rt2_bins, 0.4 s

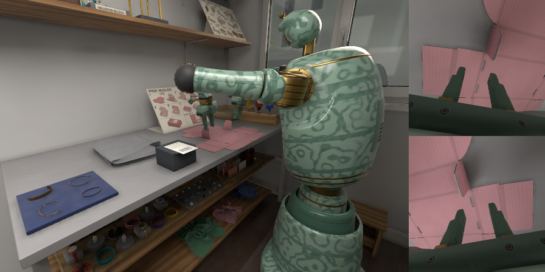R 528 -143 89, 1 17 -99, 1 -99 -17, 40. L 523 134 89, 1 -19 -98, 1 -98 19, 40. Base. Camera -100 876 338, 63 -71 -30, -75 -66 -2

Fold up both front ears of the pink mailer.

0 65 114 106 120 128 129 162 65 142 106 137 129 129 163 128 128 128
